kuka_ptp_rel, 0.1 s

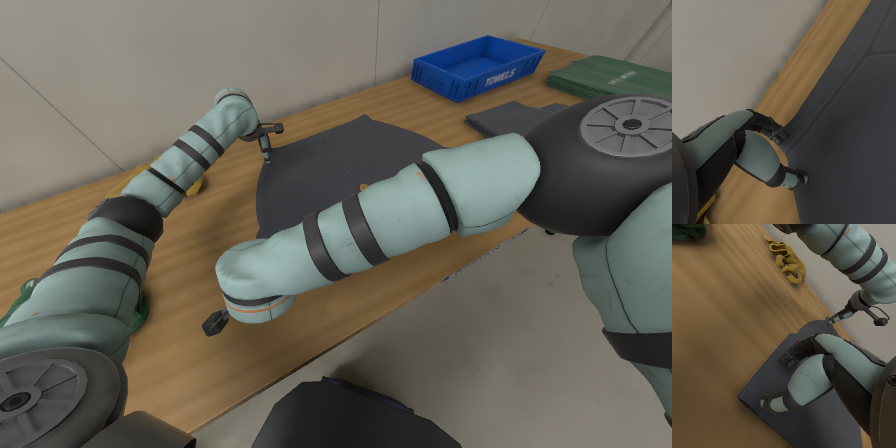R joints 125 5 -91 100 -142 74 -109, 343 233 31, 0 0 -100, 71 70 0, 50, tips 13 8 105, 18 70 106, 3 71 105. L joints 64 60 -29 74 69 -92 76, 688 423 32, 0 0 -100, -87 -50 0, 50, tips 13 -8 105, 18 -70 106, 4 -70 105. Torso joints 134. Base. Head 18 38. Camera 218 29 430, 55 24 -80, 30 -95 -8

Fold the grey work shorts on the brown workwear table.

R: PTP_REL {A1 -0.11, A2 -0.15, A3 -0.12, A4 -0.13, A5 -0.11, A6 -0.07, A7 0.07}
R: GRIP(49.9)
L: PTP_REL {A1 -0.03, A2 -0.10, A3 -0.05, A4 -0.12, A5 -0.15, A6 0.19, A7 -0.08}
L: GRIP(49.7)
